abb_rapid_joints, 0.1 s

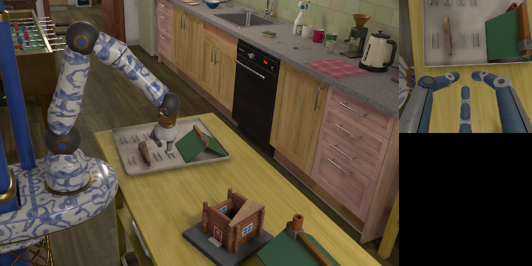R joints 10 10 -6 127 38 50 -7, 418 17 143, 12 44 -89, 82 -55 -16, 28, tips 0 -22 146, 19 11 146, -19 11 146. Torso joints 532. Base. Camera -30 -1207 900, 38 79 -47, 91 -41 4
MoveAbsJ [10.5,10.0,-5.9,127.1,37.9,50.2,-6.8], vmax, fine, tool0;
g_MoveTo 27.7;
Set_thumb [0.0,-21.7,146.3];
Set_index [19.3,11.1,146.4];
Set_middle [-18.6,10.8,146.2];
Set_torso [532.4];
Set_base [0.0,0.0,0.0];

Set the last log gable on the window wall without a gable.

MoveAbsJ [8.0,10.6,-2.3,128.6,39.8,49.3,-12.7], vmax, fine, tool0;
g_MoveTo 27.3;
Set_thumb [0.0,-21.1,146.3];
Set_index [19.4,11.2,146.4];
Set_middle [-18.4,10.5,146.4];
Set_base [0.0,0.1,0.0];
